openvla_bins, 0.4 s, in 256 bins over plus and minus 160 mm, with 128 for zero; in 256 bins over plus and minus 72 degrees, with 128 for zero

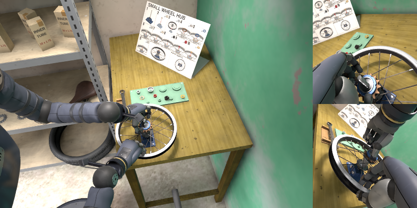R -89 187 914, 19 35 92, 34 -90 27, 9, tips 15 33 124, 21 57 126, 4 58 125, -13 59 122, -28 54 109. L -43 83 966, 28 67 69, -42 73 -54, 30, tips 16 -16 107, 16 -78 108, 6 -43 74, -10 -40 66, -21 -39 60. Base. Camera 897, -6 -63 -77

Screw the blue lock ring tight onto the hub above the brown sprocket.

128 128 128 128 128 128 0 128 128 128 128 128 128 128 128 128 128 128 128 128 128 128 127 130 130 126 103 97 79 128 128 128 128 128 128 128 128 128 128 128 128 128 128 128 128 128 128
